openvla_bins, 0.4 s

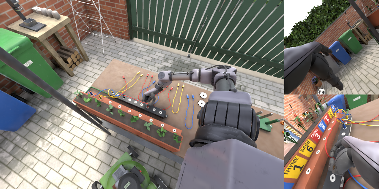R 41 82 781, -11 99 -1, -93 -10 35, 0, tips 15 39 108, 21 53 110, 5 45 63, -12 43 56, -28 40 51. L -374 525 441, -50 20 84, 66 72 21, 96, tips 15 12 123, 26 -105 124, 5 -106 125, -16 -106 122, -40 -102 103. Base. Head -63 60. Camera 782, 0 -50 -87

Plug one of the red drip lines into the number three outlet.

129 134 136 128 128 128 0 128 131 127 128 127 128 128 128 128 128 128 128 128 128 128 128 128 128 128 128 128 255 128 128 128 128 128 128 128 128 128 128 128 128 128 128 128 128 128 128 128 128
